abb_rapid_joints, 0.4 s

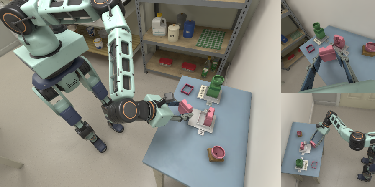R joints -34 84 -63 87 127 92 54, 663 160 86, 31 72 -62, 92 -40 0, 55. Torso joints 438. Base. Camera 776 -150 594, -46 43 -78, 77 63 -12
MoveAbsJ [-34.1,84.5,-62.9,87.0,127.2,91.9,53.5], vmax, fine, tool0;
g_MoveTo 54.9;
Set_torso [437.7];
Set_base [0.0,0.0,0.0];

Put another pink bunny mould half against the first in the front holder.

MoveAbsJ [-43.8,80.1,-60.5,98.2,135.8,77.7,60.7], vmax, fine, tool0;
g_MoveTo 42.2;
Set_torso [439.4];
